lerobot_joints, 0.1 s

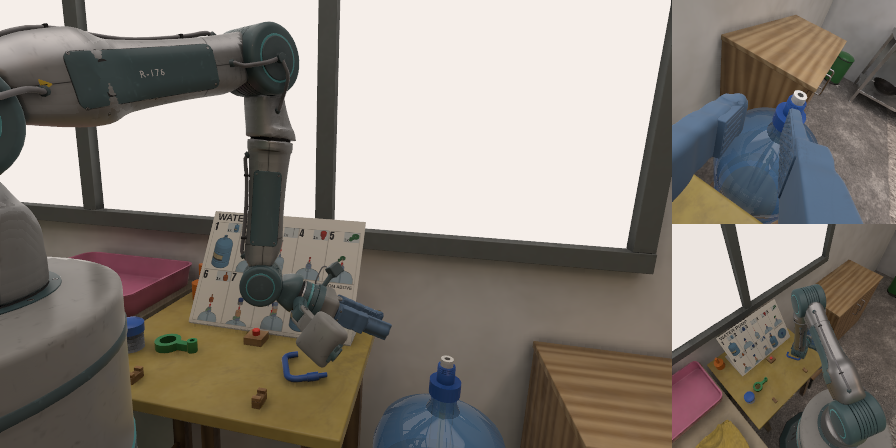R joints 15 68 117 -136 71 1, 528 -303 112, 45 -80 -39, -86 -50 4, 34. Torso joints 328. Base. Camera -159 -501 465, 90 39 -21, 41 -91 3
{"j1.pos": 15.0, "j2.pos": 68.2, "j3.pos": 116.9, "j4.pos": -135.8, "j5.pos": 70.5, "j6.pos": 1.3, "grip.pos": 38, "t1.pos": 328.3, "forward.pos": 0.0, "left.pos": 0.0, "turn_left.pos": 0.0}

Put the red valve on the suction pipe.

{"j1.pos": 9.9, "j2.pos": 65.5, "j3.pos": 122.4, "j4.pos": -137.6, "j5.pos": 67.5, "j6.pos": 2.9, "grip.pos": 33, "t1.pos": 328.2, "forward.pos": 0.0, "left.pos": 0.0, "turn_left.pos": 0.0}
